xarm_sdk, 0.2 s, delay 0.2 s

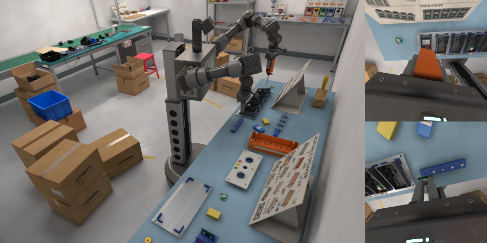R 386 -72 108, -1 0 -100, -21 -98 1, 12. L 501 368 244, 0 0 -100, -45 -89 0, 42. Base. Camera 541 -1395 931, -34 75 -57, 93 37 -6
right.set_servo_cartesian([386.0, -72.0, 107.7, 179.7, 0.2, -12.2])
right.set_gripper_position(91)
left.set_servo_cartesian([501.3, 367.9, 244.2, 179.9, -0.1, -26.5])
left.set_gripper_position(323)
base.move(0.0, 0.0, 0.0)

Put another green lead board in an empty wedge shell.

right.set_servo_cartesian([387.4, 22.8, 98.0, 180.1, 0.2, -11.3])
right.set_gripper_position(0)
left.set_servo_cartesian([501.1, 367.6, 245.4, 179.9, -0.1, -26.5])
left.set_gripper_position(246)
